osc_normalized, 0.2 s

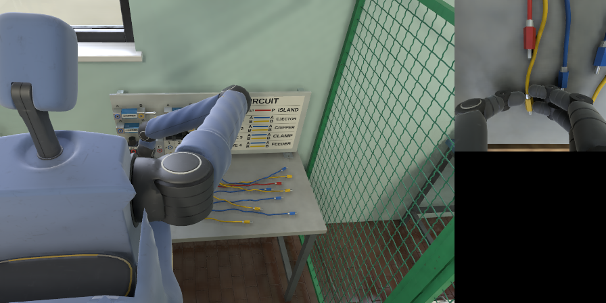R 704 -35 4, 0 14 -99, -100 6 1, 8, tips 0 -20 159, 15 6 160, -15 15 160. Base. Camera -428 -253 1289, 73 -11 -68, -11 -99 5

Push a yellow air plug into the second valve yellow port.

[0.000, 0.000, 0.000, 0.000, 0.000, 0.000, 1.00, 0.000, 0.023, -0.009, 0.000, 0.011, -0.005, 0.000, -0.018, -0.006, 0.000, 0.000, 0.000]
